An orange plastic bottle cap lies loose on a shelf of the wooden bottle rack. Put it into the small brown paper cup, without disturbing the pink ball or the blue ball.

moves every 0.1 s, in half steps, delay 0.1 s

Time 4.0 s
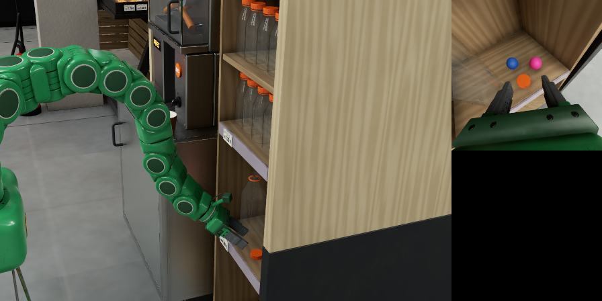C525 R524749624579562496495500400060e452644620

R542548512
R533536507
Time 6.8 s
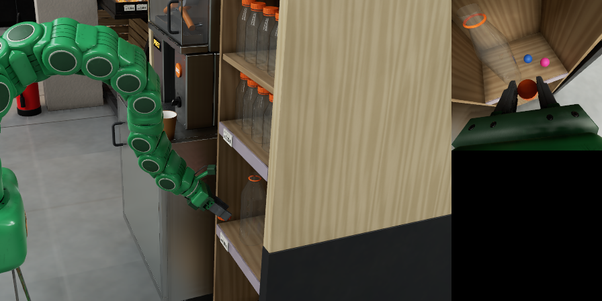C525 R503722631574566513521497402040e452614595

R429424528497478504500
R426422532498478505500e491428475
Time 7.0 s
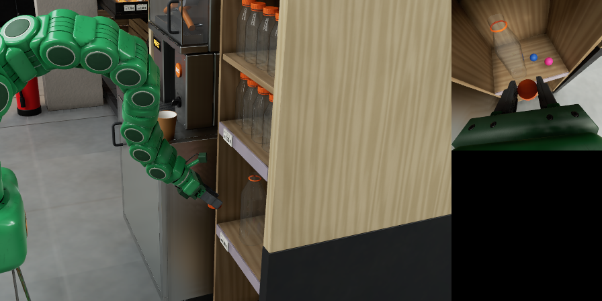C525 R496713634572567519528496404040e452607590

R426424535500478504500e485426485
R429422537500478504500
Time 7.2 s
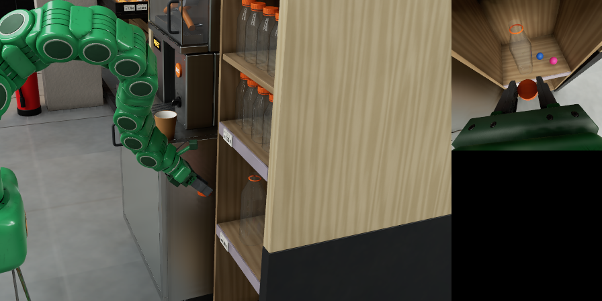C525 R488704638569568524536497407040e450599589

R427426541500478504500
R428426544499478503500
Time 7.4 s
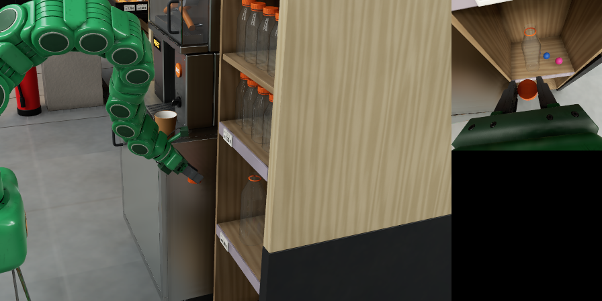C525 R480696642566569529543497410040e447591588

R425426546499476503500e461424512
R429424551500476504500e457422516
